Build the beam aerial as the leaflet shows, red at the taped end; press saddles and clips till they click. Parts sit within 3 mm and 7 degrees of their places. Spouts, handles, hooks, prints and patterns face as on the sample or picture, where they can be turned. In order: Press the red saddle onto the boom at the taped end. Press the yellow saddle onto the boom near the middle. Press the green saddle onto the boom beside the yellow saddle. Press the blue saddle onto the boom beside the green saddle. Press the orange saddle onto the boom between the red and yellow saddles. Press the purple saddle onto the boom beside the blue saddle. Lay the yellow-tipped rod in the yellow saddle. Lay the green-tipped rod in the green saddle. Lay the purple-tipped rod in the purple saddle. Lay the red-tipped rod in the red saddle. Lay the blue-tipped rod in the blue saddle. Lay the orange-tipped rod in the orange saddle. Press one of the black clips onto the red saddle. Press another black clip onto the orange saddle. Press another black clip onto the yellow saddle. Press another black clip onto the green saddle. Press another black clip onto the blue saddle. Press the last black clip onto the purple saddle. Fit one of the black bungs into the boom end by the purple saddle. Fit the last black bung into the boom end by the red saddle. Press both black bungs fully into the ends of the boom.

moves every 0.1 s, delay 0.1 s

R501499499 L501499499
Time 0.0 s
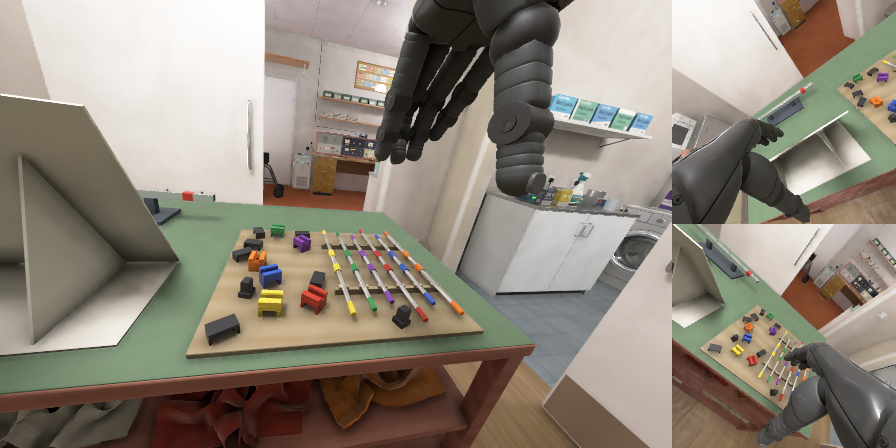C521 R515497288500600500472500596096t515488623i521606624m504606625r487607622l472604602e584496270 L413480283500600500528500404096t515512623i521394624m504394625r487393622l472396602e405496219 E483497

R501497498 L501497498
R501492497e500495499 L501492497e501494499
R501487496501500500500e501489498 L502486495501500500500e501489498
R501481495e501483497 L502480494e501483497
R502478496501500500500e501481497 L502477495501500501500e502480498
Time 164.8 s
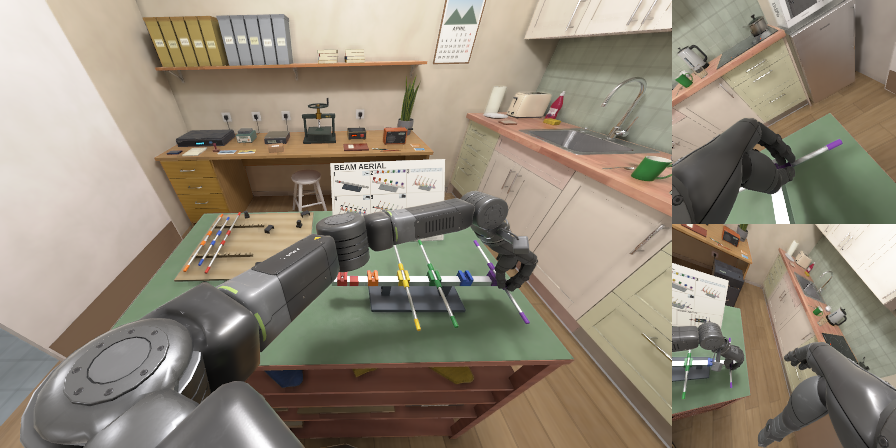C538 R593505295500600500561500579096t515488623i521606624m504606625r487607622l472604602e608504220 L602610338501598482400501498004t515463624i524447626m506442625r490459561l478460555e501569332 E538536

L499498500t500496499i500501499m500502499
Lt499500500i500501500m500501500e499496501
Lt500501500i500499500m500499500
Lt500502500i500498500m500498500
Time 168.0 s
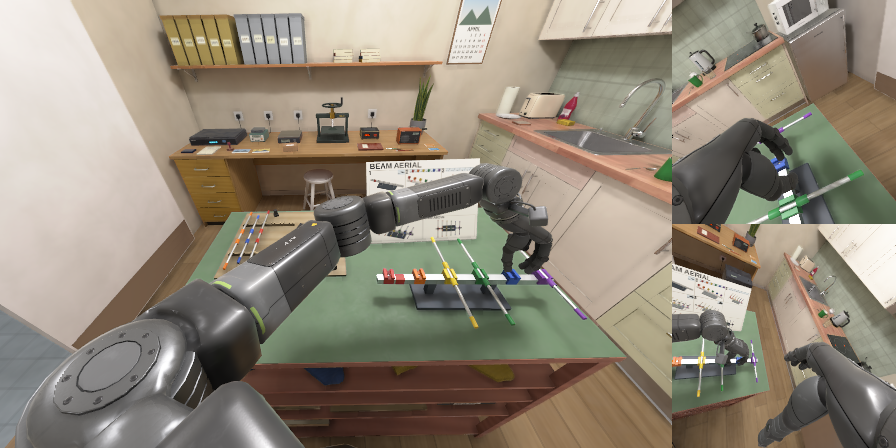C538 R593505295501600500561499579096t515488623i521606624m504606625r487607622l472604602e612504221 L603595338502598482400501498024t515473625i524434625m506433625r490460566l479461559e506561333 E538536

B486517500
L503500500500500500500
hold
hold
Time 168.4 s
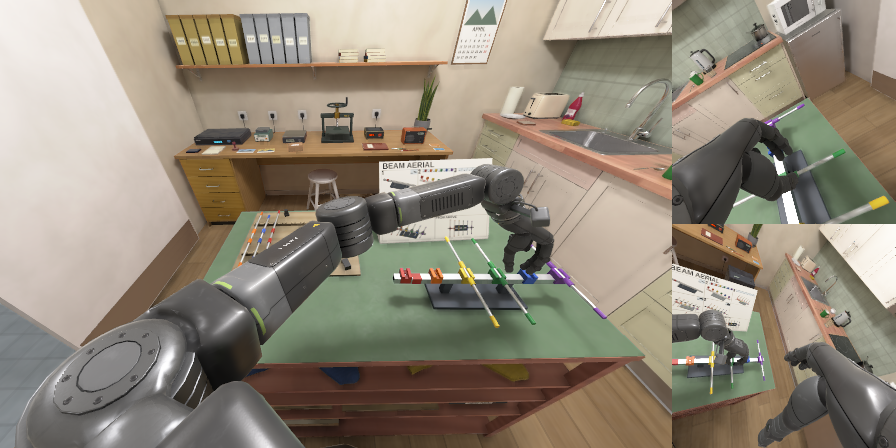C538 R594505295500600500561500579096t515488623i521606624m504606625r487607622l472604602e608504220 L602595338502598482400501498024t515473625i524434625m506433625r490460566l479461559e502561333 E538536

hold
hold
hold
hold
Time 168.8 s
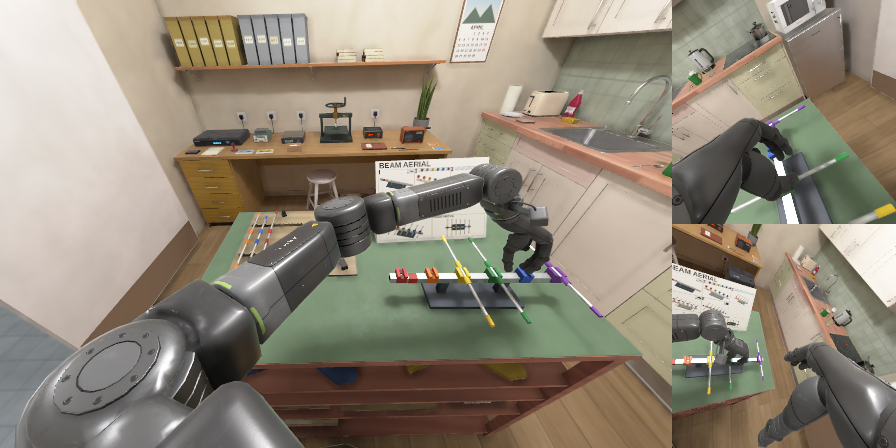C538 R593505295500600500561500579096t515488623i521606624m504606625r487607622l472604602e608504220 L602595338502598482400501498024t515473625i524434625m506433625r490460566l479461559e502561333 E538536

hold
hold
hold
hold
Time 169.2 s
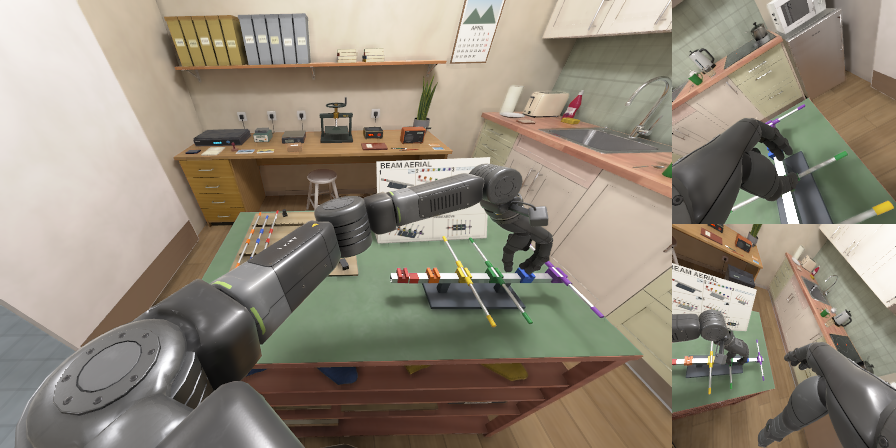C538 R593505295500600500561500579096t515488623i521606624m504606625r487607622l472604602e608504220 L602595338501598482400501498024t515473625i524434625m506433625r490460566l479461559e501561333 E538536

L490499502t500497500i500501500m500501500
L481500506t500493498i499503499m500503499r500500499l500500499
L469501511501500500500t500499500i500502500m500502500r500500501l501500500
L461501514r500500501
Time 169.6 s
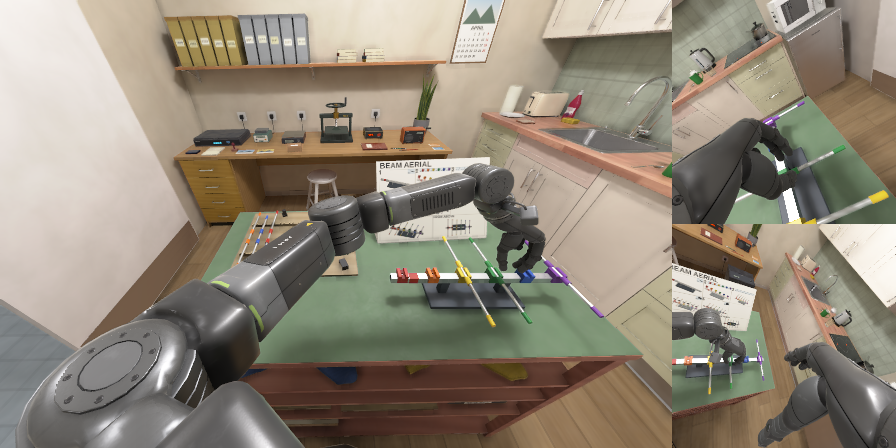C538 R593505295500600500561500579096t515488623i521606624m504606625r487607622l472604602e608504220 L594595341502599483400501498019t515469624i524436625m506436625r490460566l479461559e495562337 E538536

L451502517501500500500l500500501
L446503519501500500500
L444503519502500500500e447504515
L444504519
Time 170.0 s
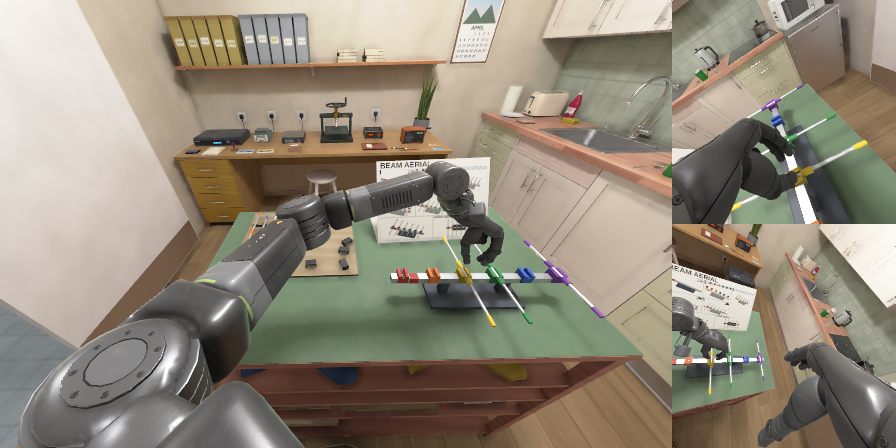C538 R593505295500600500561500579096t515488623i521606624m504606625r487607622l472604602e608504220 L573597348502599485400502498020t515471625i524436625m506436625r490460567l478461560e476565343 E538536

L444503519502500501500
L444504519
L445502520501500501500
L444503520501500501500
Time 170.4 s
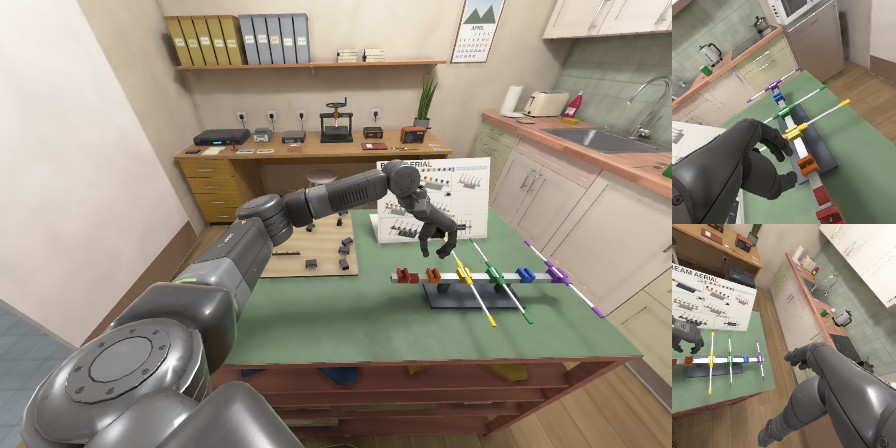C538 R593505295500600500561500579096t515488623i521606624m504606625r487607622l472604602e608504220 L551599356501599487400501497020t515471625i524436625m506436625r490460567l478461560e455567345 E538536

L445503519502500500500e453498496
L444504519e452496493
L444503520502500500500
L445503519
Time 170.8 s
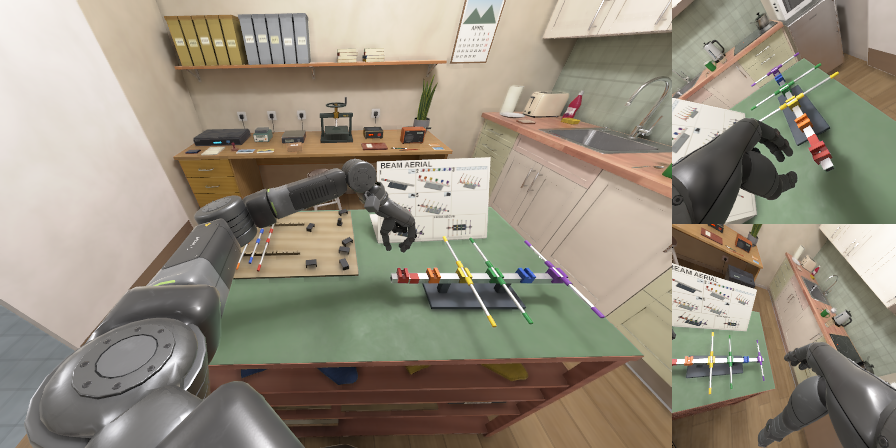C538 R593505295500600500561500579096t515488623i521606624m504606625r487607622l472604602e609504220 L529600364502599490400501497020t515471625i524436625m506436625r490460567l478461560e436566342 E538536

L446503519502500501500
L446503519
L445502519502500501500
L444503519
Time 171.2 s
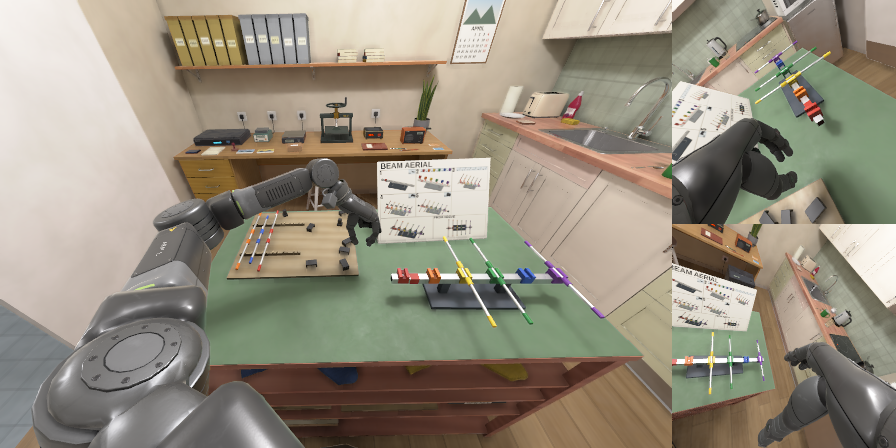C538 R593505295500600500561500579096t515488623i521606624m504606625r487607622l472604602e609504220 L511602371501600492400501497020t515471625i524436625m506436625r490460567l478461560e421564336 E538536

L444503519502500500500
L445503519
L445502519502500500500
L446503519502500501500
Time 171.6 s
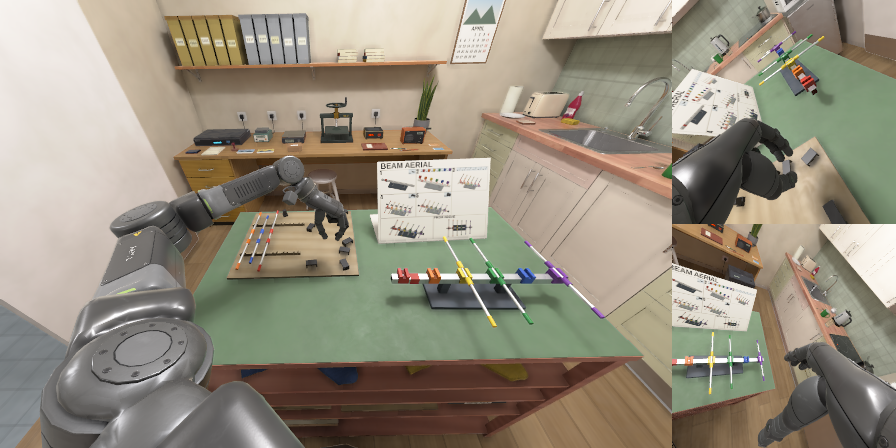C538 R593505295500600500561500579096t515488623i521606624m504606625r487607622l472604602e609504220 L489604379501600494400501497020t515471625i524436625m506436625r490460567l478461560e410561330 E538536

L445503519502500501500
L445503519
L445502519502500500500
L445503519502500501500
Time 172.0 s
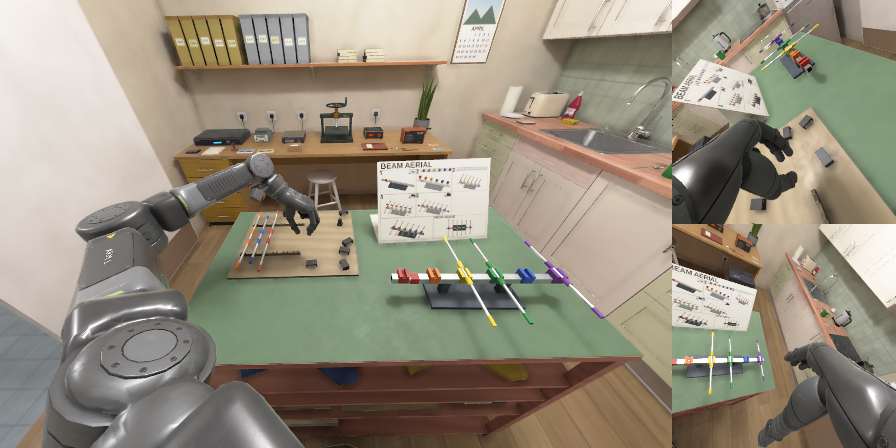C538 R593505295500600500561500579096t515488623i521606624m504606625r487607622l472604602e609504220 L464605388501600497400501497020t515471625i524436625m506436625r490460567l478461560e404558325 E538536

L445505519502500501500
L447508519502500501500
L451513517
L457518515502500501500
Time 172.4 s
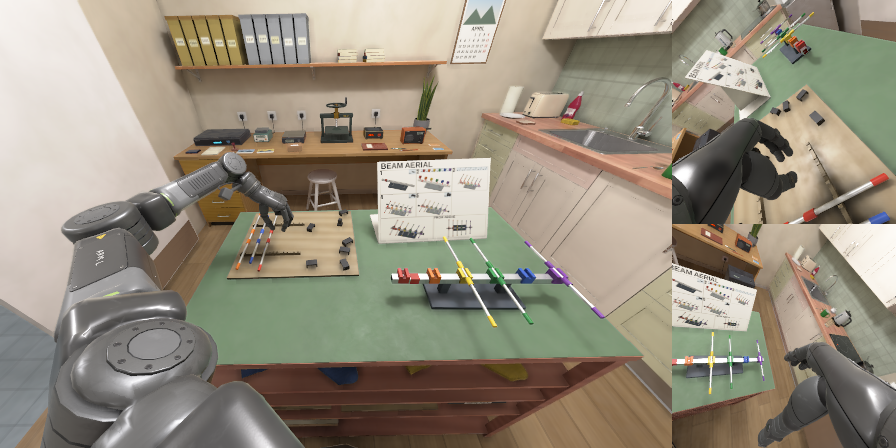C538 R593505295500600500561500579096t515488623i521606624m504606625r487607622l472604602e609504220 L445609395501600499400501497020t515471625i524436625m506436625r490460567l478461560e403558324 E538536

L469520511
L481520506e505504504
L491516502e504502503
L497511500
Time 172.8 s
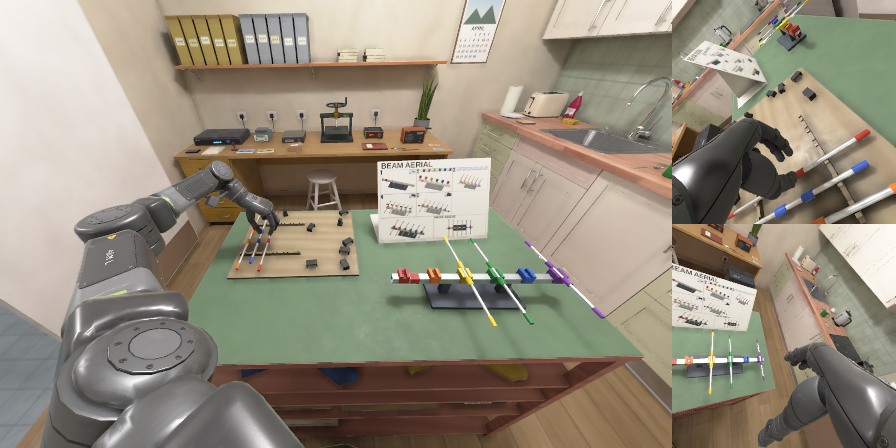C538 R594505295500600500561500579096t515488623i521606624m504606625r487607622l472604602e609504220 L436616398500600500400500497020t515471625i524436625m506436625r490460567l478461560e404559325 E538536

L500506499
L501503499
hold
hold
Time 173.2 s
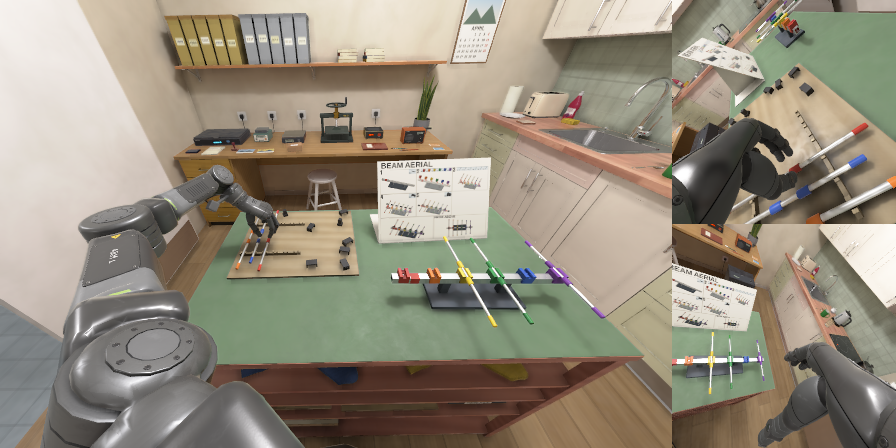C538 R593505295500600500561500579096t515488623i521606624m504606625r487607622l472604602e609504220 L436619398500600500400500497020t515471625i524436625m506436625r490460567l478461560e405560326 E538536

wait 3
L501498499
hold
hold
L502507498
L502515498
L502519498
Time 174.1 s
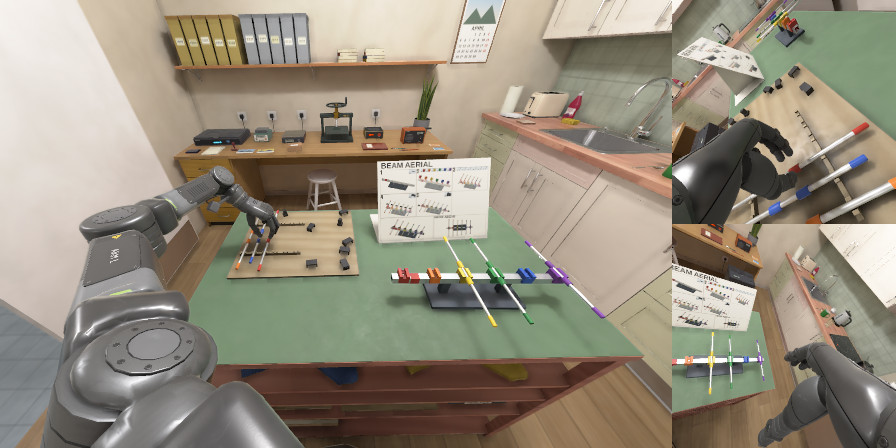C538 R593505295500600500561500579096t515488623i521606624m504606625r487607622l472604602e609504220 L436622398500600500400500497020t515471625i524436625m506436625r490460567l478461560e405561326 E538536

L500516499501500499500
L500510499
hold
L501500499
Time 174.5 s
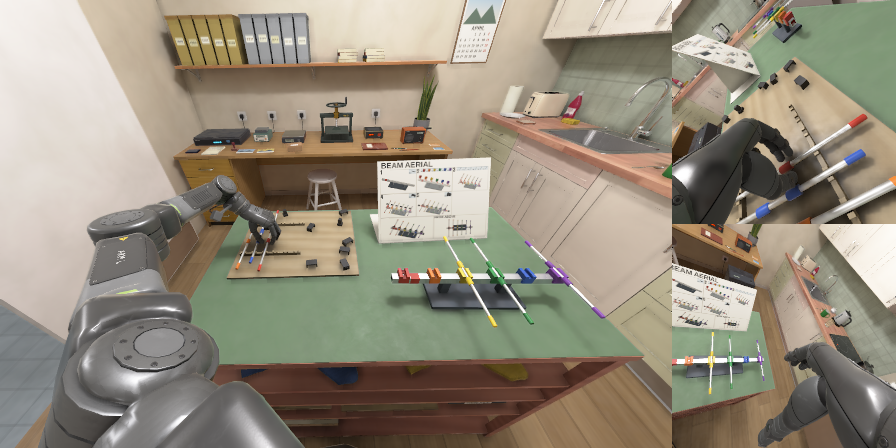C538 R593505295500600500561500579096t515488623i521606624m504606625r487607622l472604602e609504220 L436626398501600500400501497020t515471625i524436625m506436625r490460567l478461560e406562326 E538536

Lt500496500i500503500m500503500
Lt500494500i500505500m500505500
L501499499t500494500i500505500m500505500
Lt500494500i500506500m500505500
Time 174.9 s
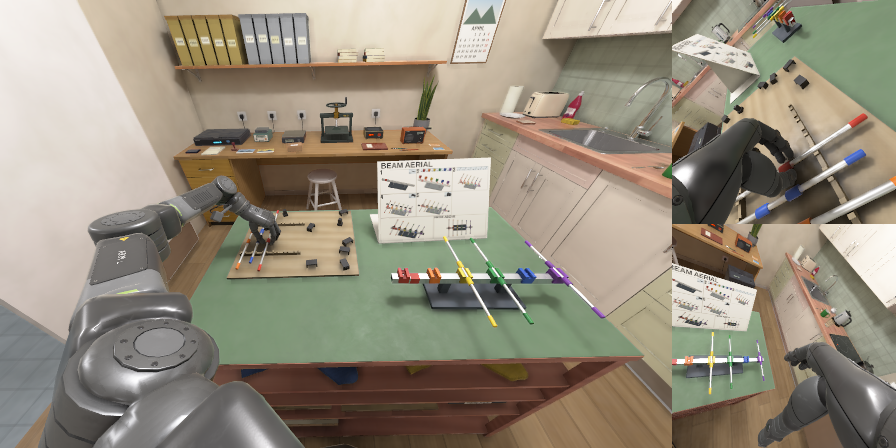C538 R593505295500600500561500579096t515488623i521606624m504606625r487607622l472604602e609504220 L436627398501600500400501497011t515466625i524440626m506440625r490460567l478461560e406563326 E538536

Lt500499500i500506500m500505500
Li500506500m500501500
Lt500496499i499502499m500502499
L500500499t501488496i499503498m500504498r500500498l501500499
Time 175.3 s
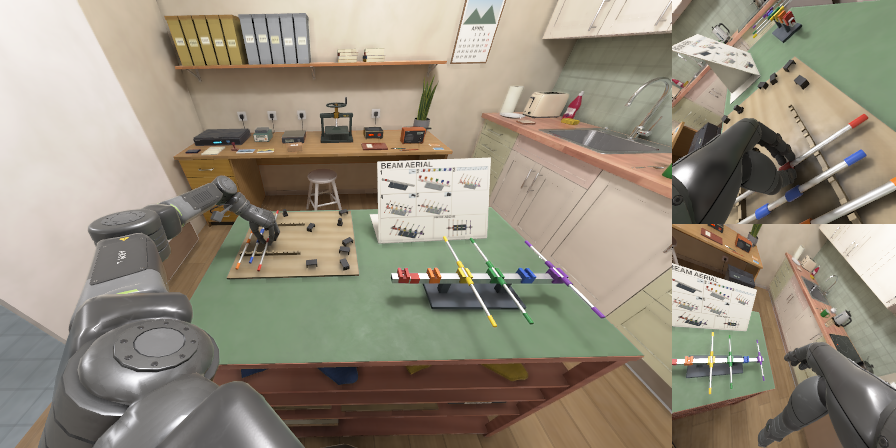C538 R593505295500600500561500579096t515488623i521606624m504606625r487607622l472604602e609504220 L436627398501600500400501497008t515466625i524444626m507442626r490460567l478461560e406563326 E538536

Lt501482494i498505497m499507497r500500497l501500497
Lt502480493i498508497m499508496r500500497
Lm499509496r500500497l501500497
Lr500500497
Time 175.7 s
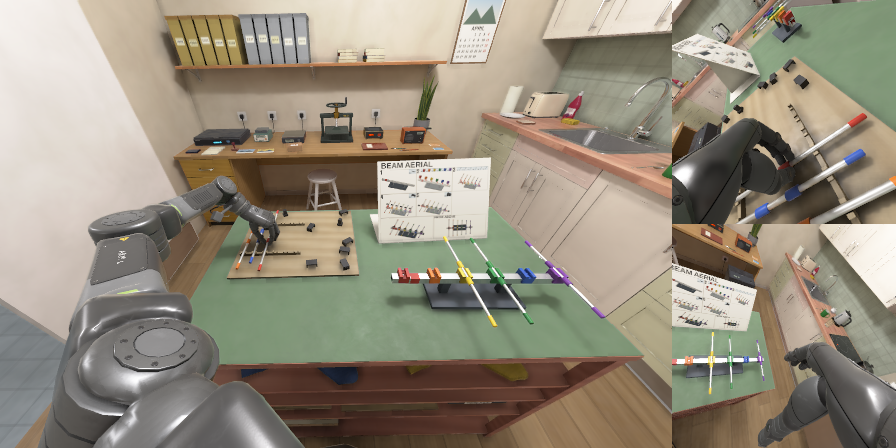C538 R593505295500600500561500579096t515488623i521606624m504606625r487607622l472604602e609504220 L436627398501600500400501497006t515464624i524444625m506442625r490460563l479461556e406563326 E538536

L501495499r500500497l501500498
L501487499r500500497l500500498
L501474499499500500500
L501462499498500500500r500499497l500500498
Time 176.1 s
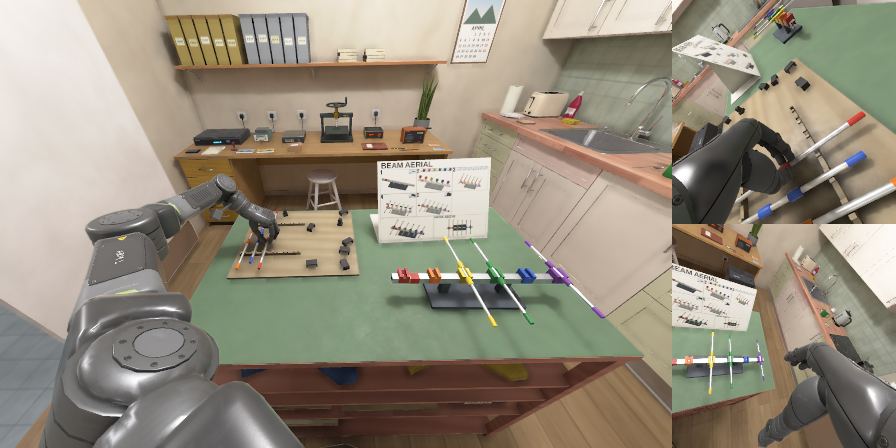C538 R593505295500600500561500579096t515488623i521606624m504606625r487607622l472604602e609504220 L437621398501600499400501497005t515464624i524444625m506442625r490460560l479461554e405561326 E538536

L505453497496500500500
L512447493493501500500
L522449488493501500500r500499498l500499499
L533456482497501500500
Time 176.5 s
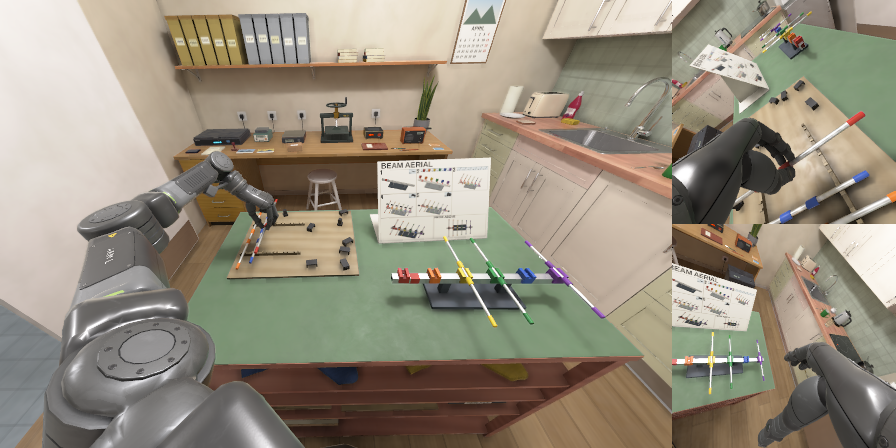C538 R594505295500600500561500579096t515488623i521606624m504606625r487607622l472604602e609504220 L442602395501600492400501498005t515464624i524444625m506442625r490459557l479460552e406558327 E538536

L541468476501501500500
L548480471502502500500r499498499l500499499
L550490469502501500500
L552496470503501499500
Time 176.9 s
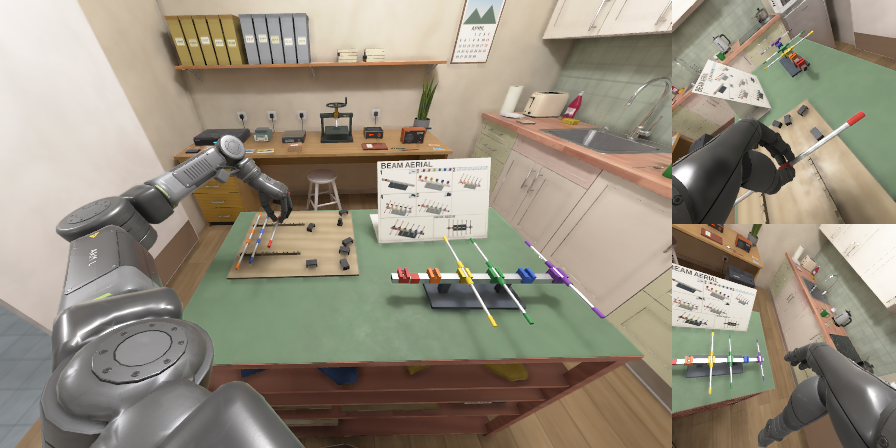C538 R593505295500600500561500579096t515488623i521606624m504606625r487607622l472604602e609504220 L458595386500600494400500500005t515464624i524444625m506442625r490457556l478459551e402555323 E538536

L552498470503501499500
L553499470503501499500
L553499469503501500500
L553499469503501500500e510502510
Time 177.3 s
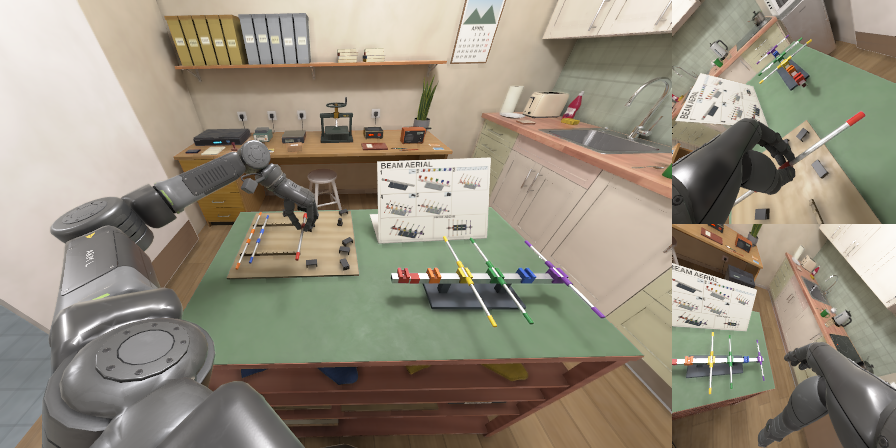C538 R593505295500600500561500579096t515488623i521606624m504606625r487607622l472604602e609504220 L482595373500600499400500502005t515464624i524444625m506442625r490457556l478459551e402556324 E538536

L553499470503501499500e514504512
L553498470503501499500
L553499469503502499500
L552498469503502500500
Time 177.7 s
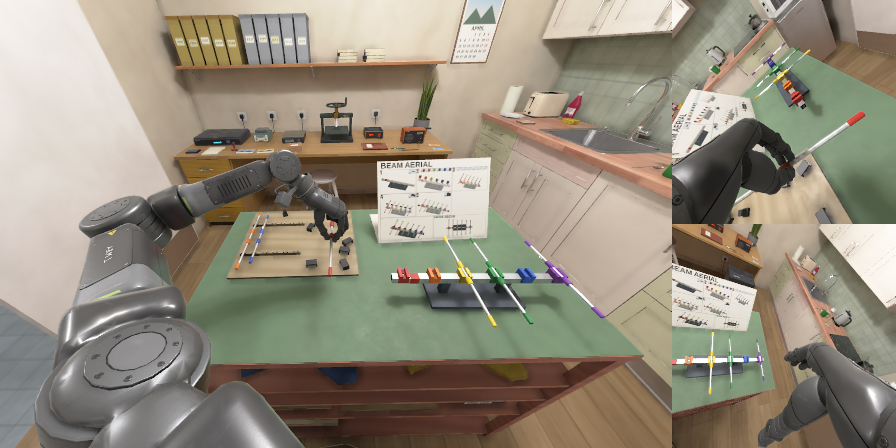C538 R593505295500600500561500579096t515488623i521606624m504606625r487607622l472604602e609504220 L502594361500600503400500504005t515464624i524444625m506442625r490457556l478459551e409558329 E538536

L551499470503501500500
L552499470503501500500
L553500469503501500500
L552501470503501500500e543507519
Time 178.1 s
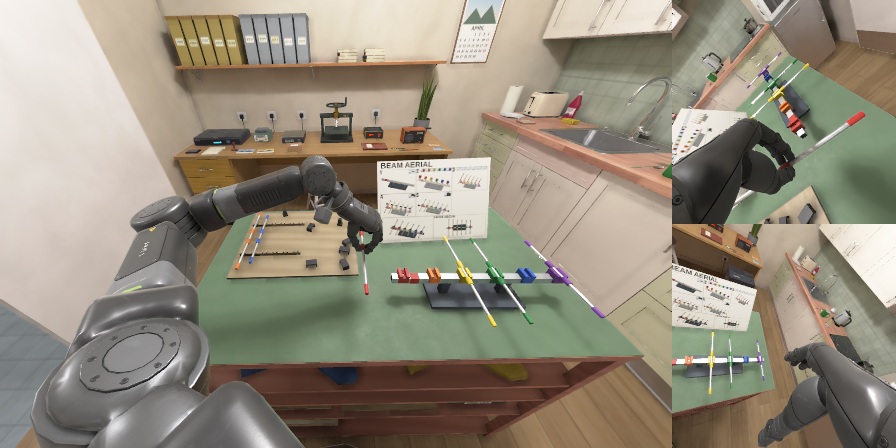C538 R593505295500600500561500579096t515488623i521606624m504606625r487607622l472604602e609504220 L520595352500600506400500505005t515464624i524444625m506442625r490457556l478459551e422563337 E538536

L549506470505501499500
L545511472510501499500
L537517475512501499500
L525519483510501499500
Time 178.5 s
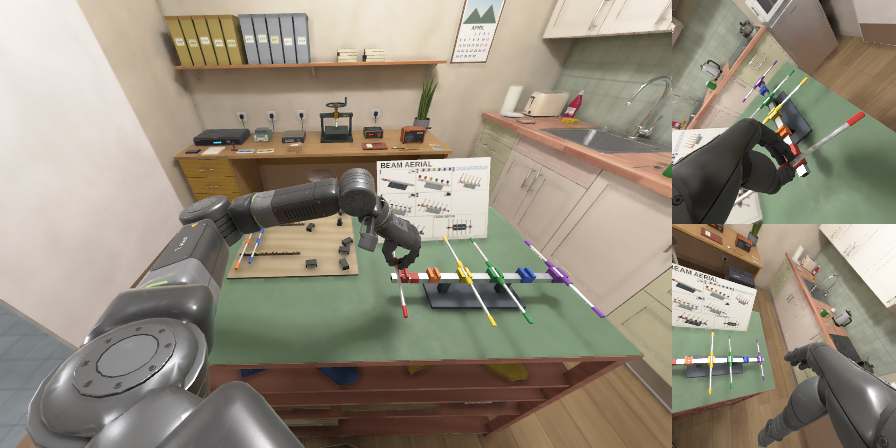C538 R593505295500600500561500579096t515488623i521606624m504606625r487607622l472604602e608504220 L539600341500598519400499506005t515464624i524444625m506442625r490457556l478459551e438566343 E538536

L513518490506501499500
L505515495
L501510498
L500505500501500500500
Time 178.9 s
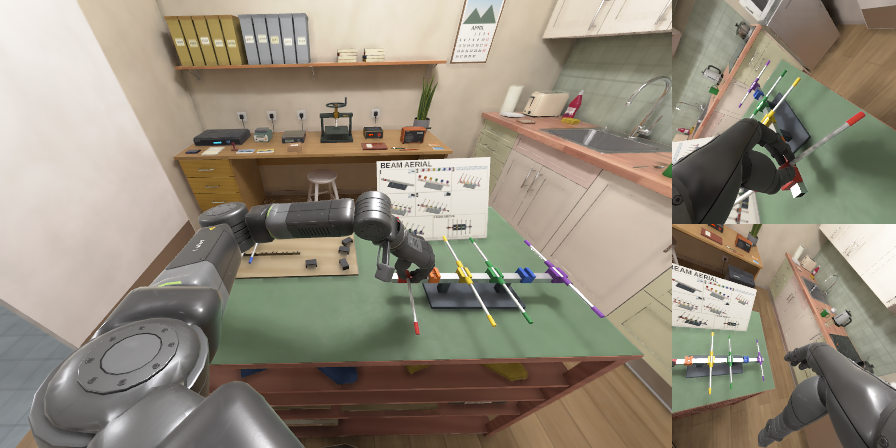C538 R593505295500600500561500579096t515488623i521606624m504606625r487607622l472604602e609504220 L542606340501597522400500507005t515464624i524444625m506442625r490457556l478459551e441570343 E538536

hold
hold
hold
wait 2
L498499499
